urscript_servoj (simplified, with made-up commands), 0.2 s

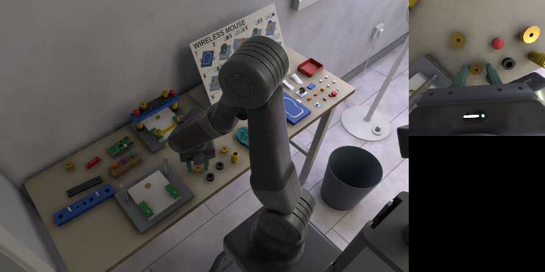R joints -20 25 116 0 39 49, 389 49 21, 0 0 -100, -49 -87 0, 44. Torso joints 365. Base. Camera -125 396 945, 51 -38 -77, -62 -79 -2
servoj([-0.3437, 0.4406, 2.0214, 0.0025, 0.6801, 0.8513])
rq_move(153)
set_torso([0.365])
set_base([0.000, 0.000, 0.0000])

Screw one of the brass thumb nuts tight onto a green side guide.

servoj([-0.3456, 0.4396, 2.0203, 0.0026, 0.6828, 0.8533])
rq_move(245)
set_base([0.000, 0.000, -0.0003])
